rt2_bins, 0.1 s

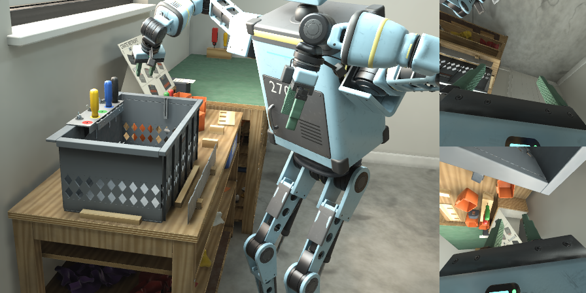R 298 -596 312, -11 -55 -83, 98 -19 -1, 40. L 367 249 383, 16 -13 -98, 62 78 0, 110. Base. Camera 1143 991 703, -57 -74 -36, -80 60 5

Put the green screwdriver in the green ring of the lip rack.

0 112 115 116 128 128 113 162 128 128 128 128 128 128 0 128 128 128
